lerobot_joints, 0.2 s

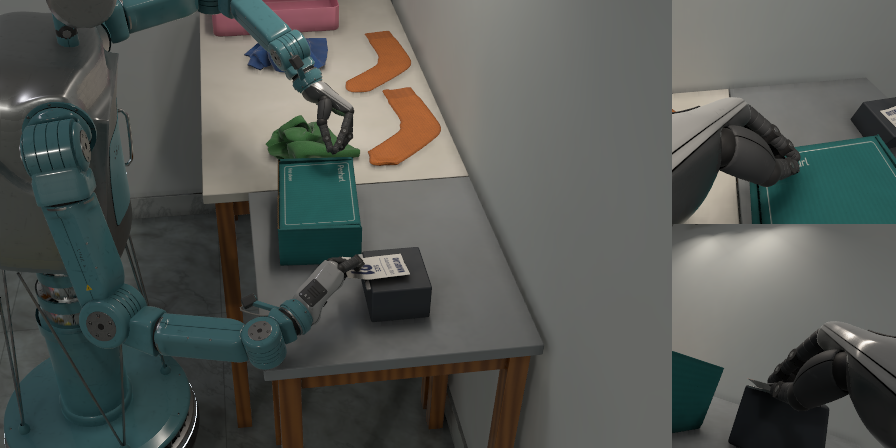R joints 18 19 21 84 115 -56 -67, 570 -313 85, 60 71 -38, 53 0 85, 0, tips 14 43 123, 22 50 125, 4 60 124. L joints 106 32 -104 95 79 -35 92, 584 7 147, -16 -69 -70, -97 -2 24, 0, tips 15 -41 124, 22 -51 126, 4 -52 125. Torso joints 235. Base. Camera 386 -1530 1119, 10 79 -60, 99 -13 0
{"right_j1.pos": 17.9, "right_j2.pos": 19.4, "right_j3.pos": 20.7, "right_j4.pos": 83.7, "right_j5.pos": 115.2, "right_j6.pos": -56.3, "right_j7.pos": -66.8, "right_grip.pos": 0, "right_thumb_x.pos": 13.6, "right_thumb_y.pos": 42.7, "right_thumb_z.pos": 123.0, "right_index_x.pos": 21.6, "right_index_y.pos": 50.2, "right_index_z.pos": 125.5, "right_middle_x.pos": 4.1, "right_middle_y.pos": 59.6, "right_middle_z.pos": 124.2, "left_j1.pos": 106.4, "left_j2.pos": 32.4, "left_j3.pos": -103.8, "left_j4.pos": 95.3, "left_j5.pos": 78.8, "left_j6.pos": -35.1, "left_j7.pos": 91.6, "left_grip.pos": 0, "left_thumb_x.pos": 14.6, "left_thumb_y.pos": -41.3, "left_thumb_z.pos": 123.7, "left_index_x.pos": 21.7, "left_index_y.pos": -50.8, "left_index_z.pos": 125.6, "left_middle_x.pos": 4.1, "left_middle_y.pos": -51.7, "left_middle_z.pos": 125.1, "t1.pos": 235.2, "forward.pos": 0.0, "left.pos": 0.0, "turn_left.pos": 0.0}

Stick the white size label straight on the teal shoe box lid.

{"right_j1.pos": 13.5, "right_j2.pos": 21.1, "right_j3.pos": 21.7, "right_j4.pos": 92.5, "right_j5.pos": 115.0, "right_j6.pos": -53.6, "right_j7.pos": -60.9, "right_grip.pos": 0, "right_thumb_x.pos": 17.0, "right_thumb_y.pos": 53.8, "right_thumb_z.pos": 118.5, "right_index_x.pos": 20.4, "right_index_y.pos": 39.3, "right_index_z.pos": 120.9, "right_middle_x.pos": 4.2, "right_middle_y.pos": 57.7, "right_middle_z.pos": 123.3, "left_j1.pos": 106.5, "left_j2.pos": 32.4, "left_j3.pos": -103.9, "left_j4.pos": 95.7, "left_j5.pos": 78.0, "left_j6.pos": -35.3, "left_j7.pos": 92.9, "left_grip.pos": 0, "left_thumb_x.pos": 15.5, "left_thumb_y.pos": -44.6, "left_thumb_z.pos": 122.8, "left_index_x.pos": 21.0, "left_index_y.pos": -47.4, "left_index_z.pos": 124.4, "left_middle_x.pos": 4.2, "left_middle_y.pos": -51.6, "left_middle_z.pos": 125.1, "t1.pos": 235.2, "forward.pos": -0.2, "left.pos": 0.0, "turn_left.pos": 0.0}
